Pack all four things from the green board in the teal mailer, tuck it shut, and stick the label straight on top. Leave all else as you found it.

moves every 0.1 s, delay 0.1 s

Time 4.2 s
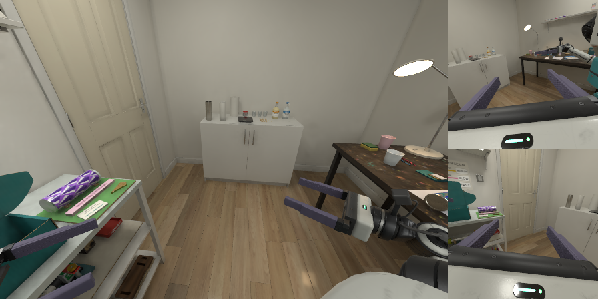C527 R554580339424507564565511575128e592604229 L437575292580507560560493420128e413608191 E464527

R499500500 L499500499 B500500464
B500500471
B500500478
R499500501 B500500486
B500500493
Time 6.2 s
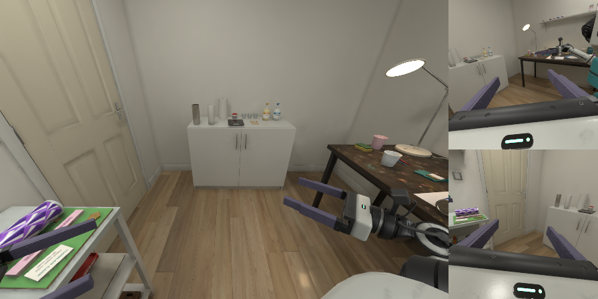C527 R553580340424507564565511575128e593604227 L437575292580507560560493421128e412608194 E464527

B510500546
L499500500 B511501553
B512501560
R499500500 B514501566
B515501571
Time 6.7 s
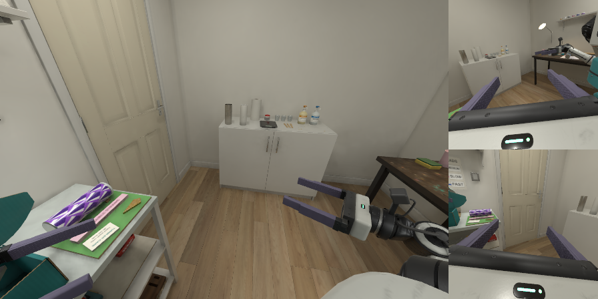C527 R553580340424507564565511576128e593604225 L437575291580507560560493421128e412608195 E464527

L500500500 B515501574
B515501577
L500500499500499500500 B515501579
B516501579
L500500500500500500500 B516501578
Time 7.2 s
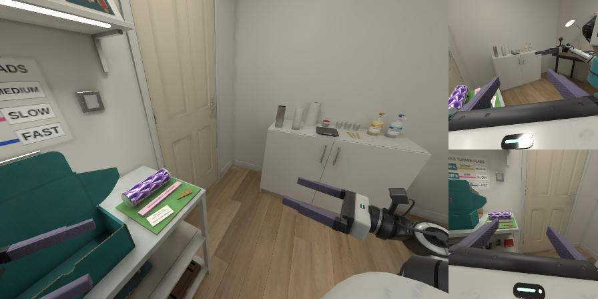C527 R553580340424507564565511576128e593604225 L436575291579507561561493421128e412608195 E464527

B515501577
B514501574
B514501570
B513501566
B512501560
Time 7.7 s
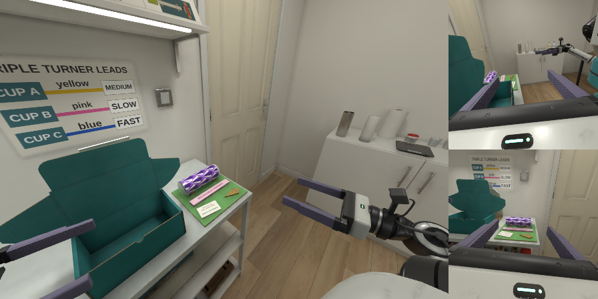C527 R553580340424507564565511576128e593604225 L436575291579507561561493421128e412608194 E464527

B511501553
B509500545
B507500538
R501500499 L501500500 B506500529
R501500499 B504500520
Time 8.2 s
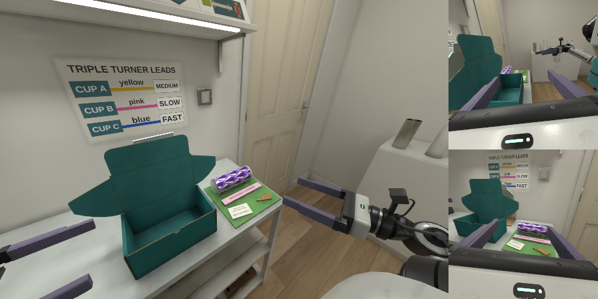C527 R553580340424507564565511575128e593604227 L436575291579507561561493421128e412608193 E464527

L501500501 B502500511
R502500499 L502500501500501500500
hold
L500500500
hold
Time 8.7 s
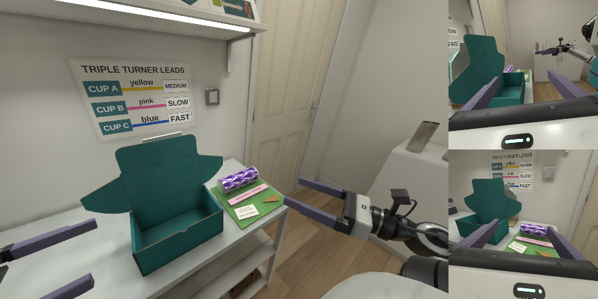C527 R553580340424507564565511575128e592604228 L437575292580507560560493421128e412608193 E464527

hold
E501501
E517509
E546523
E577540
E598551
E598551
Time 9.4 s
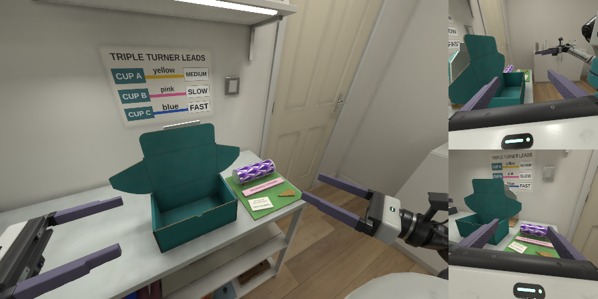C532 R571578330435507576576511564128e591602214 L448573301588507547547493412128e408606208 E474531

E578540
hold
hold
hold
hold
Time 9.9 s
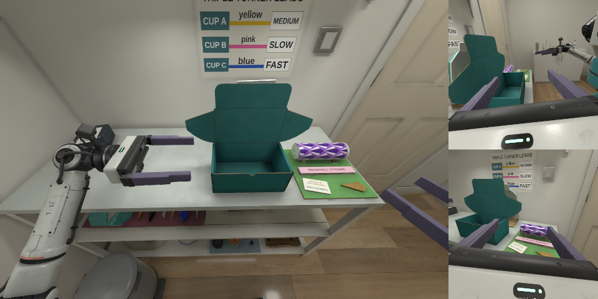C543 R605574299468507594594511532128e580597183 L480568317599507511511493401128e408601245 E495543

hold
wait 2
R499506509498494496460 L494498505499497507460
R498512518495488491460 L487497509497493514460
R498514522494486490460 L485497511497492516460
R497514521494485490500 L485497511497493516500
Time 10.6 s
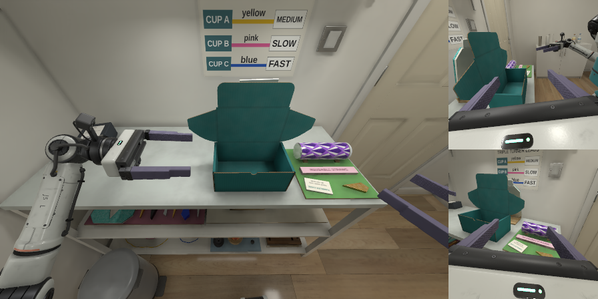C543 R605576302460513591592506539128e589596186 L478567320597518515516492402128e404597248 E496543

R498514521494486490460 L484496511496493516460
R499514520494486490460 L484495510497492516460
R498514520494486489477 L484496510497492516461
R499514520494486489500 L483496510497492516500
R500514520494486490500 L482496510497493516500
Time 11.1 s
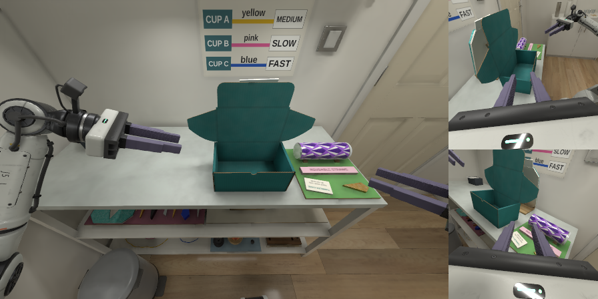C543 R603584314441531574577495564046e612589201 L469565325584547526533493406029e393584256 E496543

R499514520495486490500 L483495510497493516500
R499514519495487490500 L483495510496492516500
R500514519494487490500 L483496509497492514500
R500514520494486490500 L489497505499496509500
R500513519495486490500 L496499502499499503500
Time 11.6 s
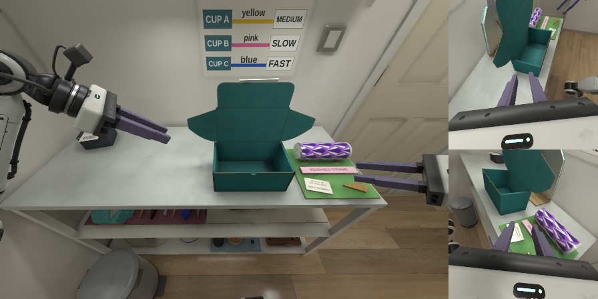C543 R603592325431550552555490583046e628576220 L459563331562571533548499412030e389569265 E496543

R501512517496488491500
R501510514496490492500
R501509513496491493500
R502509512497492493500
R502509512497492493500
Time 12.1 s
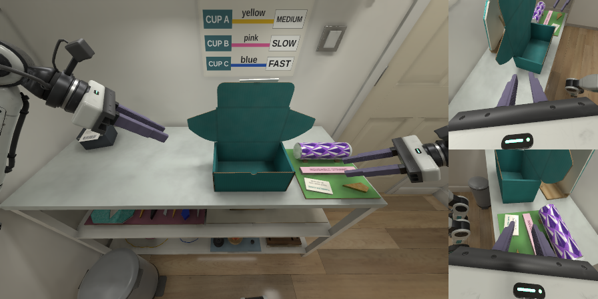C543 R603598334431565530532491594046e635560240 L458563331560573533549500413030e389567266 E496543

R501508512497492494500
R501509514497491493500
R501512517496488491500
R501513520495486490500
R502512521494486490500
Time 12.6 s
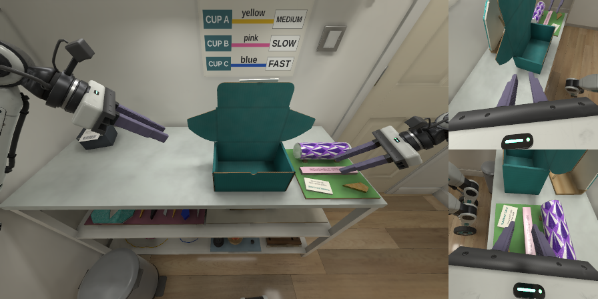C543 R604604341436576512513495599046e627562261 L458563331560573533548500413030e389567266 E496543

R502508515496490492500
R501503506499496495500
R501501501
hold
hold
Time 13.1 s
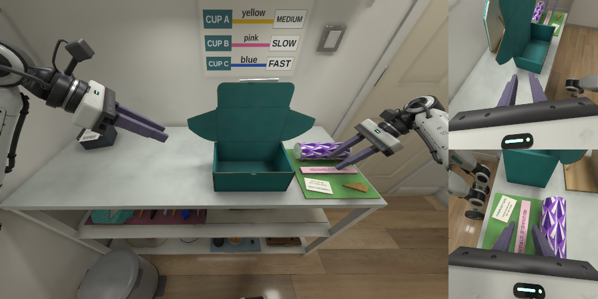C543 R605607347444583499498500600046e618559277 L458563331560573533548500412030e389567266 E496543

R500511500
R501527499
R501531500
R500523500
R500513500
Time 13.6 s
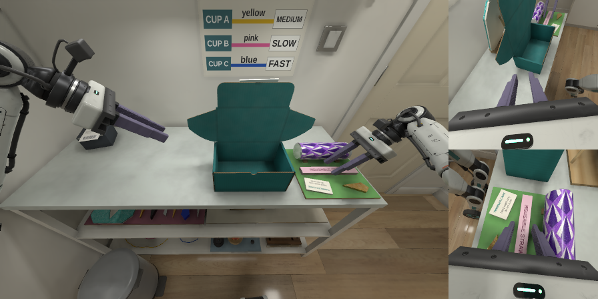C543 R605616347444583499498500600046e616561277 L458563331560573533548500412030e389567266 E496543

hold
hold
R500499501500500500497
hold
R499500500
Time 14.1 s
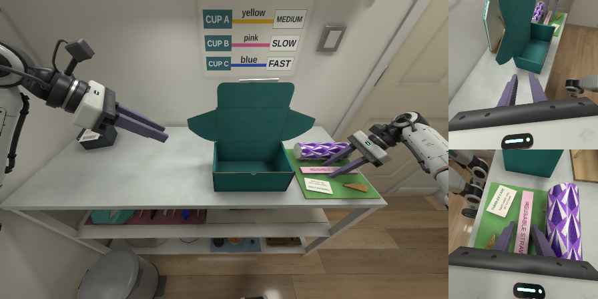C543 R605620347444583499498500600046e616562277 L458563331560573533548500412030e389567266 E496543

R500501500500500500497
R500500500500500500497
R500499500500500500497
R500500500500500500497
R500500500500500500497
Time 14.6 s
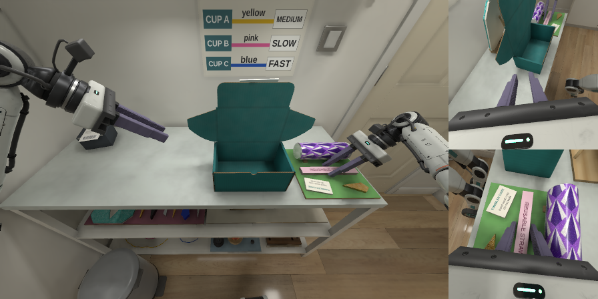C543 R605620347444583499498500600039e616562277 L458563331560573533548500412030e389567266 E496543

R500500500500500500497
R500500500500500500497
R500500500500500500497
R500500500500500500497
hold
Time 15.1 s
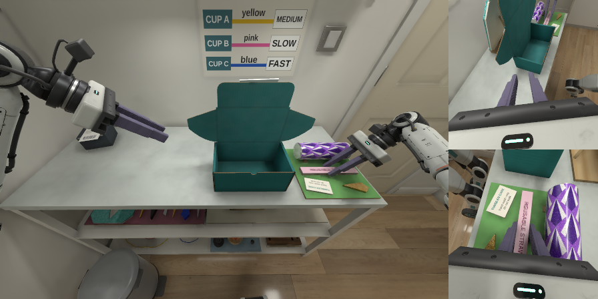C543 R605620347444583499498500600031e616562277 L458563331560573533548500412030e389567266 E496543

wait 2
R500491500
R499478499
R495465494
R490459487
R486457482
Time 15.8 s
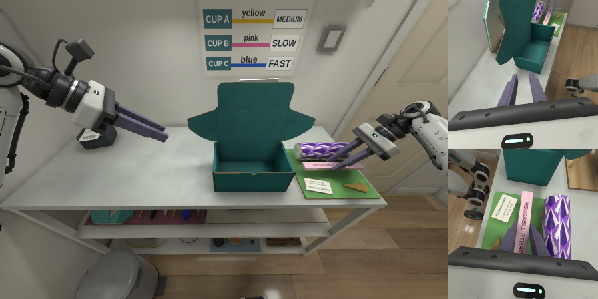C543 R603608345444583499498500600032e619560275 L458563331560573533548500412030e389567266 E496543

R483455481500500500500e518487481
R479459482499500500500e516482484
R473466485e510486490
R465476489
R458487494499499500500
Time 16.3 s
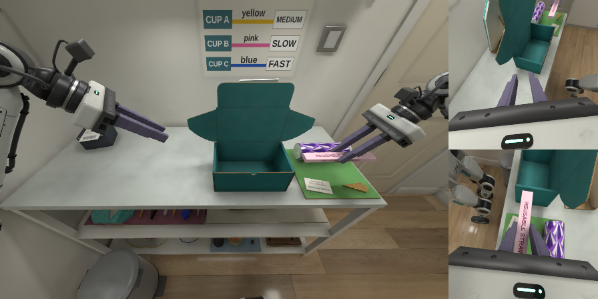C543 R591587336446584499499500600032e627554265 L458563331560573533548500412030e389568266 E496543

R452495497
R449499499 L500500500
R448500500 Le502503501
R448500500
R448500500500500500500
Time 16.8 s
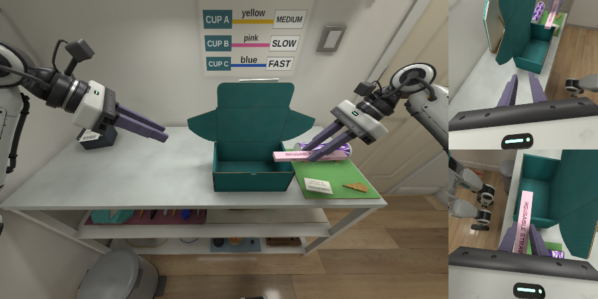C543 R564585334446584498498501600031e624557270 L459562331560573533548500412030e389568266 E496543

R448500500
R448501499
R448500500
R448500500500500500500
R448500500
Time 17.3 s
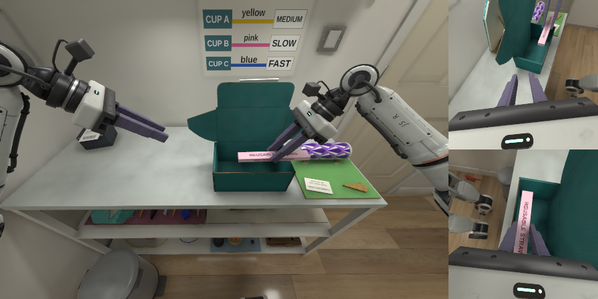C543 R535585334447585498498501600031e613561281 L459562331560573533548500412030e390568266 E496543

R462501499
R484500499
hold
hold
hold
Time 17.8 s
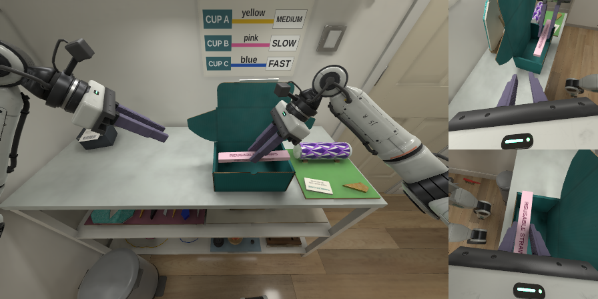C543 R522586334447585498498501600032e604563287 L458562331560573533548500412030e390568266 E496543

hold
R500517500499500495500
R500535500499500489500
R500541501499500487500
R501540500499500488500
R501537500500500489500
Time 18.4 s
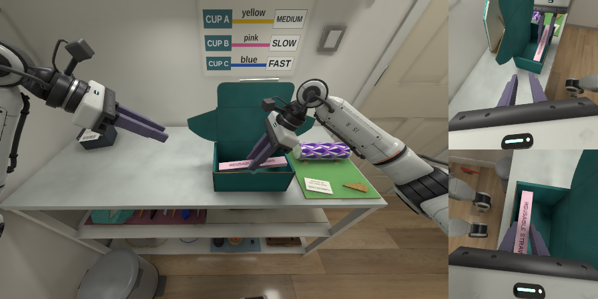C543 R522598334458591497498503600031e601564289 L459563331560573533548500413030e390568266 E496543

R500533500500500491500
R500525500500500495500
R500519500
R501516500
R501516500
